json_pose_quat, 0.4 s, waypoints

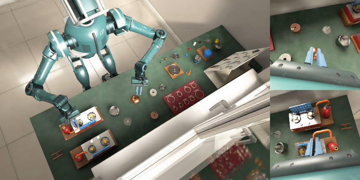R 531 -345 185, 50 1 -87, 2 -100 0, 6. L 528 118 134, 49 -29 -82, -52 -86 -1, 12. Base. Camera 862 -248 1299, -29 28 -92, 52 85 9
{"right": {"position": [0.531, -0.345, 0.185], "rotation": [0.003, -0.966, -0.011, -0.257], "gripper": 0.006}, "left": {"position": [0.528, 0.118, 0.134], "rotation": [0.077, 0.919, -0.258, 0.290], "gripper": 0.012}, "base": [0.000, 0.000, 0.000]}

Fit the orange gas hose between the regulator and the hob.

{"right": {"position": [0.531, -0.346, 0.185], "rotation": [0.004, -0.966, -0.011, -0.257], "gripper": 0.005}, "base": [-0.006, 0.015, 0.000]}
